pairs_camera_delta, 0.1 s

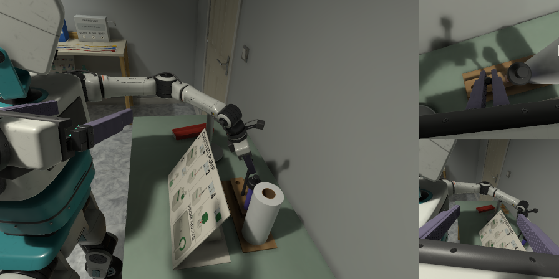R -207 -45 394, 15 -30 94, 99 12 -11, 128. L 163 113 899, 37 74 56, 6 59 -81, 12. Base. Camera 784, 9 -81 -58

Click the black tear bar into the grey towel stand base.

R: position x=+0 y=+0 z=+0 | L: position x=+3 y=-28 z=-19 grip=-12 | base forward=+0 left=+0 turn_left=+0.0
